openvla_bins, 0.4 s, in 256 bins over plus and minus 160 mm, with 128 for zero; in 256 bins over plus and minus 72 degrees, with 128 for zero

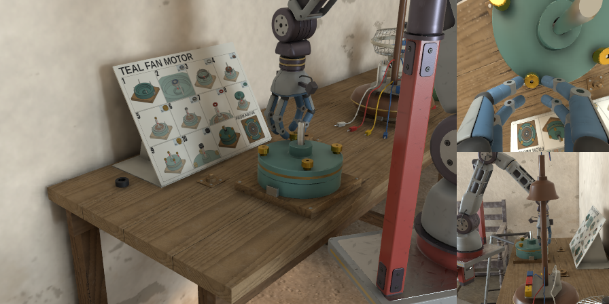R 147 -55 1249, 0 92 38, -87 19 -46, 28, tips 18 -22 146, 18 22 146, -18 22 146, -18 -22 146. Base. Camera 530, 0 -93 -38

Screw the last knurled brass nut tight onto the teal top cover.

122 132 119 128 45 93 56 128 128 128 128 128 128 128 128 128 128 128 128 128 128 128
